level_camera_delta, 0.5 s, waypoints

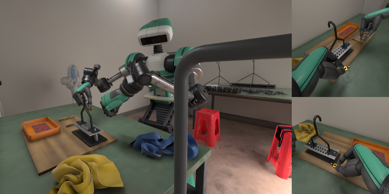R -288 185 696, 41 85 -34, -64 0 -77, 0, tips 15 40 125, 16 54 126, 7 44 65, -10 42 58, -22 41 53. L -141 184 575, -12 85 52, 97 -1 24, 0, tips 15 -41 125, 16 -55 126, 6 -45 64, -10 -41 57, -21 -41 52. Base. Camera 286, -1 21 98, 100 4 0

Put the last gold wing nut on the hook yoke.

R485499448501543501500t501509497i501492497m500500500r500499501l501500500 L450509429500472500501t501492498i501507498m500500500r500500500l501500501 B500500500
